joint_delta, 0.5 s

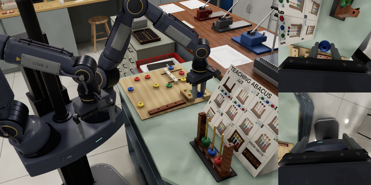R joints -56 22 -10 107 -11 67 52, 309 16 1040, 0 0 -100, 0 -100 0, 110. L joints 22 16 -26 98 -9 53 -49, 336 513 936, 0 0 -100, -14 -99 0, 35. Torso joints 504. Base. Camera 927 -244 1613, -67 48 -57, 63 77 -9

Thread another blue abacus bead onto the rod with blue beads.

R500500500502500498500500 L378577530388493582576465 T501 B500500500
